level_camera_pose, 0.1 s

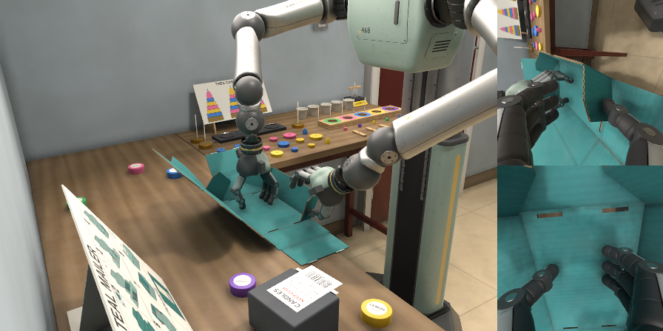R -8 545 1104, 1 100 0, 87 -1 49, 59, tips 0 -39 145, 23 38 147, 0 38 147, -23 38 147. L 125 485 989, -39 57 72, 28 82 -50, 59, tips 0 40 145, 23 -37 146, 0 -37 146, -23 -37 147. Base. Camera 566, -2 37 93, 100 5 0
R498636526501600500587499549059t500500500i500500500m500500500r500500500 L531621497461557572528582450059t500500500i500500500m500500500r500500500 B500500500

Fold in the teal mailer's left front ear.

R498638526500600500587500549062t500497500i500501501 L526620501461558572528582450058t500499500
